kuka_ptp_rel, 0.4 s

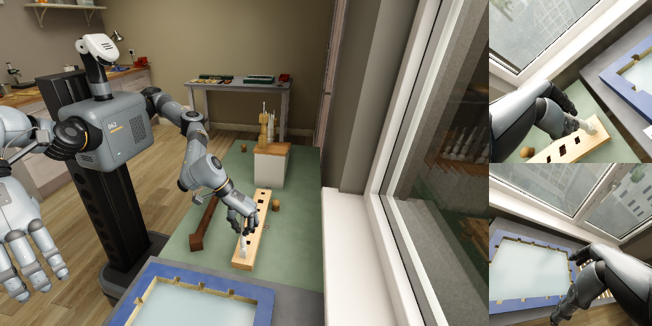R joints 43 134 -41 111 108 -54 34, 472 -546 382, 0 0 -100, 91 -42 0, 96, tips 17 -13 122, 29 106 123, 6 107 125, -18 107 121. L joints 85 -1 -74 49 46 -74 78, 673 -181 151, 0 -1 -100, -100 -9 0, 7, tips 17 -33 123, 24 -55 124, 6 -57 124, -13 -41 65. Torso joints 575. Base. Camera 872 -682 703, -30 81 -50, 94 34 -2

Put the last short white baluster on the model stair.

L: PTP_REL {A1 1.40, A2 1.66, A3 2.03, A4 2.26, A5 0.56, A6 -2.43, A7 -0.88}
L: GRIP(0.0)
L: SET_thumb({thumb_x 0.0, thumb_y -1.3, thumb_z 0.5})
L: SET_index({index_x 0.0, index_y 1.7, index_z -0.5})
L: SET_middle({middle_x 0.0, middle_y 1.5, middle_z 0.0})
L: SET_ring({ring_x -0.1, ring_y -0.1, ring_z -2.4})
